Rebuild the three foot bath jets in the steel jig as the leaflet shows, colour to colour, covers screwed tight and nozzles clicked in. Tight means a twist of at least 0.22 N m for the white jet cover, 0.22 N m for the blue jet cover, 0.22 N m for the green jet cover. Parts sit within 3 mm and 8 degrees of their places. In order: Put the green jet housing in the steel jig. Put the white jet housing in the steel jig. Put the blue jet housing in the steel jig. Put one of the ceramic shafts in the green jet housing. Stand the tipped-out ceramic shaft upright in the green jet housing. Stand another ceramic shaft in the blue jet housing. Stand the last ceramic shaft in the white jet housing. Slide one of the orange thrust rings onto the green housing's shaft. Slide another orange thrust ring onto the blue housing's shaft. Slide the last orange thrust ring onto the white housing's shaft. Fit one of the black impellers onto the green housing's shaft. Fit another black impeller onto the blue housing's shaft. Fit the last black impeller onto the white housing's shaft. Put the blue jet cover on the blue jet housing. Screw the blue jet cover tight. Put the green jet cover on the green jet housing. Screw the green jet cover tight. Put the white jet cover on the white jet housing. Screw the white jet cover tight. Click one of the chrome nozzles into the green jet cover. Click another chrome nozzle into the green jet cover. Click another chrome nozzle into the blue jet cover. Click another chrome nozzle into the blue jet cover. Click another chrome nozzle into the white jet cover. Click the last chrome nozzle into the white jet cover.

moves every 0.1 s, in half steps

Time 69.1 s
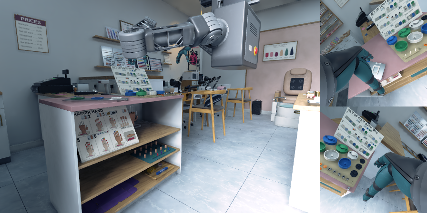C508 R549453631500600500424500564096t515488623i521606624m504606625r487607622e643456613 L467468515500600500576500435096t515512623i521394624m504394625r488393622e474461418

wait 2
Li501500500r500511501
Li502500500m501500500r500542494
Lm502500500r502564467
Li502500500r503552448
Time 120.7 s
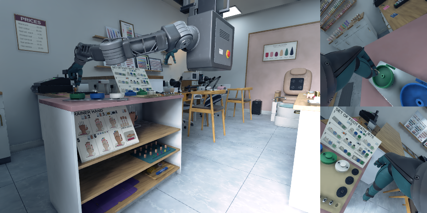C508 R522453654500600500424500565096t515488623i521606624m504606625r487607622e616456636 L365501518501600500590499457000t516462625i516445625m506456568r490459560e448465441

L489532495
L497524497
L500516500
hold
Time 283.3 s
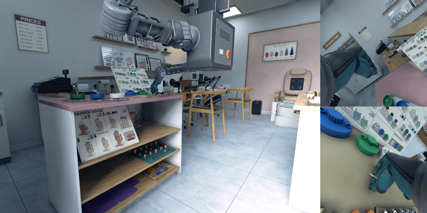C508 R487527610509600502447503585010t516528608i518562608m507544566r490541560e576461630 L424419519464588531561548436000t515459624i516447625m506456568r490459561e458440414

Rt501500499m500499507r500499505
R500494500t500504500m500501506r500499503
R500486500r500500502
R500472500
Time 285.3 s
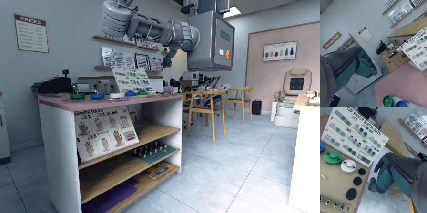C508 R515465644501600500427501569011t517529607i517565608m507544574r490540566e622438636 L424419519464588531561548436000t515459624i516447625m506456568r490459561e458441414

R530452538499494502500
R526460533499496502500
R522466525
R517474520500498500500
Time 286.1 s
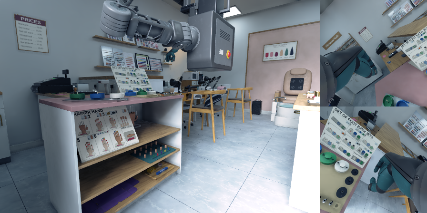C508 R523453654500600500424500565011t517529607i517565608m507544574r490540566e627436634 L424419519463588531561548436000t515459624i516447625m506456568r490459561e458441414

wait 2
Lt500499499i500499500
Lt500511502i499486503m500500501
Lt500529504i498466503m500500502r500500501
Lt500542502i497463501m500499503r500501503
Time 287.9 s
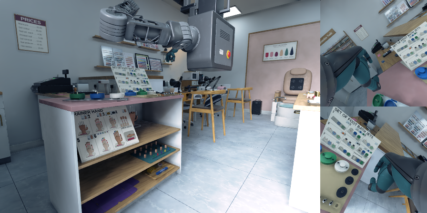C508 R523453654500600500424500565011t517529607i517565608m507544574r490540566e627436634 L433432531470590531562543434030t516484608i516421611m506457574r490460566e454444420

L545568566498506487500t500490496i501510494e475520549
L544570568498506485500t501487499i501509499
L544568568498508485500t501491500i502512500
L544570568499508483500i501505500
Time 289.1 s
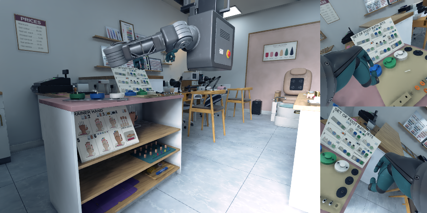C508 R523453654500600500424500565011t517529607i517565608m507544574r490540566e627436634 L464478576513595528560515421008t517471606i518439607m506457573r490460565e446466459

L544570568499508483500t500498501i500499501m500500502r500500501
L544570568499508483500t500498500i500501500m500499500r501500500
L543572565499508483500t500499501i500498501m500500501r500500501
L545572566498506485500i500499500
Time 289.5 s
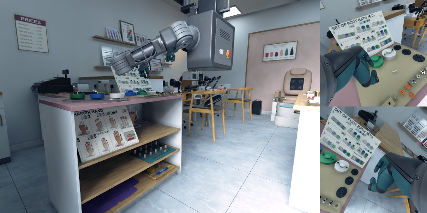C508 R523453654500600500424500565011t517529607i517565608m507544574r490540566e627436634 L474493590527593525556506418006t517469606i518438608m506456574r490460566e450475472

L543572565500506487500m500500501
L540570560499506489500
L536568553501504490500e525524541
L531564543500502494500
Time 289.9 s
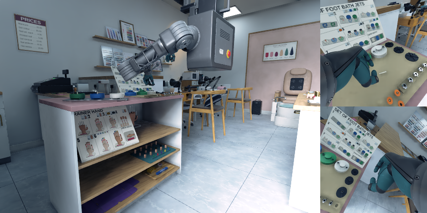C508 R523453654500600500424500565011t517529607i517565608m507544574r490540566e627436634 L483509603536590523553501415007t517468607i518438608m506456574r490460566e456482483

L522558532501500496500
L515552521501500498500
L507546511
L503536505
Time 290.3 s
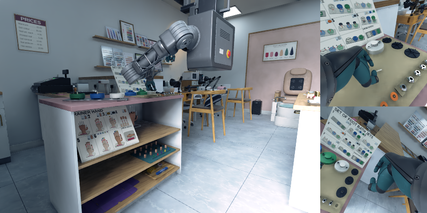C508 R523453654500600500424500565011t517529607i517565608m507544574r490540566e627436634 L486519607537590523553500415007t517468607i518438608m506456574r490460566e460487487

L501526502
L500514500
hold
hold
hold
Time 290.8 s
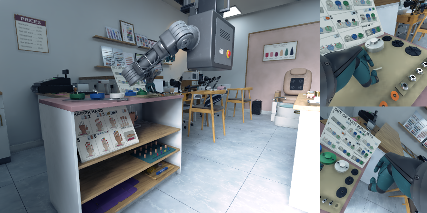C508 R523453654500600500424500565011t517529607i517565608m507544574r490540566e627436634 L486522607537590523553500415007t517468607i518438608m506456574r490460566e461488486

L500500500
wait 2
L501506504
L501512511500502500500
L502518513
L501522511
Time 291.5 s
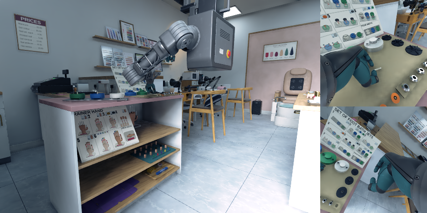C508 R523453654500600500424500565011t517529607i517565608m507544574r490540566e627436634 L486524609537590523553500415007t517468607i518438608m506456574r490460566e462489488

L501518504
L500512500
L500506500
hold
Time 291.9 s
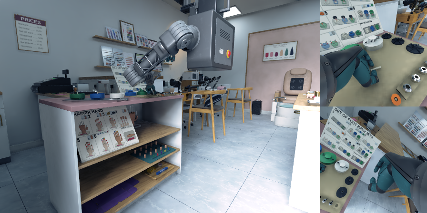C508 R523453654500600500424500565011t517529607i517565608m507544574r490540566e627436634 L486527610537590523553500415007t518468606i518438608m506456574r490460566e463490488

hold
L500504500t500495500i500505500
hold
hold
Li501505500
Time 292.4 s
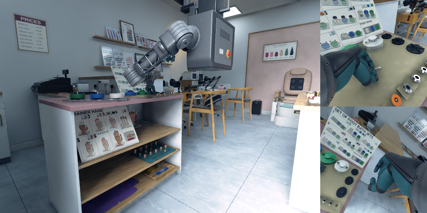C508 R523453654500600500424500565011t517529607i517565608m507544574r490540566e627436634 L486527610537590523553500415000t518464606i518442608m506456574r490460566e463490488

Li501505500
Lt499499500
Lt499503500
Lt500500499i500502499m500500499r500500499
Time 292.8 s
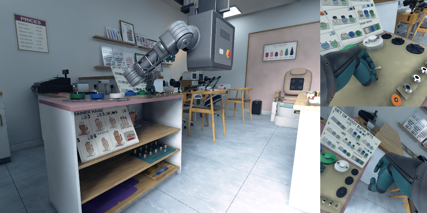C508 R523453654500600500424500565011t517529607i517565608m507544574r490540566e627436634 L486527610537590523553500415000t518463606i519446608m506456574r490460566e463490488

Lt500499499m500500497r500500497
Li500502499
Lt500498500m500500497r500500497
Lm500500497r500500497
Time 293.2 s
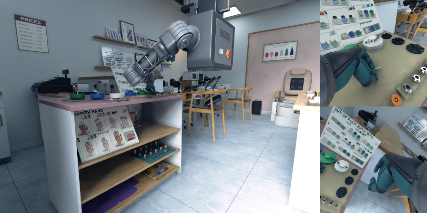C508 R523453654500600500424500565011t517529607i517565608m507544574r490540566e627436634 L486527610537590523553500415000t518464605i519447607m507456571r490460563e463490488

Li500502499m500500497
Lt500498499m500500497r500499498
L501494498
L501486498
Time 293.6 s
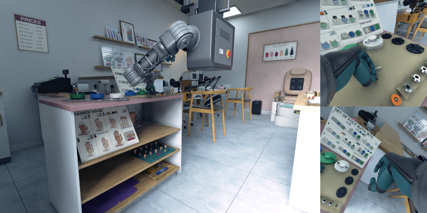C508 R523453654500600500424500565011t517529607i517565608m507544574r490540566e627436634 L486527609537590523553500415000t518463605i519447607m507456568r490459560e463490488

L500482500m500500499r500499499
L499482502t500498500
L499480502r500500501
L500482500m500500501
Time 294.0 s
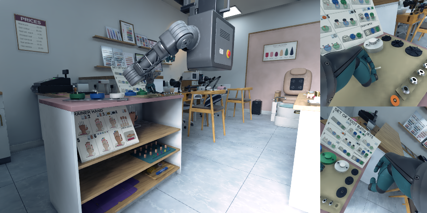C508 R523453654500600500424500565011t517529607i517565608m507544574r490540566e627436634 L486523610537590523553500415000t518463606i519447607m507456567r490458559e462489489

L500488500
hold
hold
hold
hold
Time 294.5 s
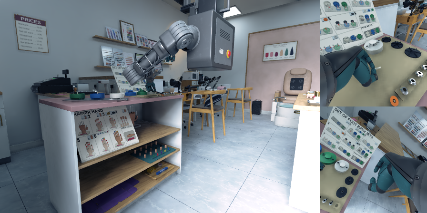C508 R523453654500600500424500565011t517529607i517565608m507544574r490540566e627436634 L486521610537590523553500415000t518463606i519447607m507456568r490459561e462488489

L500488500
L500474500500502500500e489484503
L500462500502506507500
L501460498504512516500
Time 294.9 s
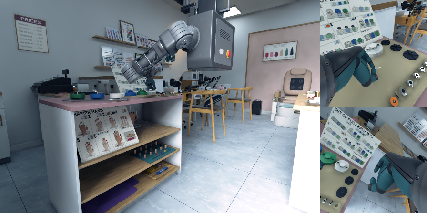C508 R523453654500600500424500565011t517529607i517565608m507544574r490540566e627436634 L486515609534591523550503413000t518463606i519447607m507456568r490459561e460485489

L504464495505516525500
L504472493506518529500
L503478489506520529500
L501480484504520528500
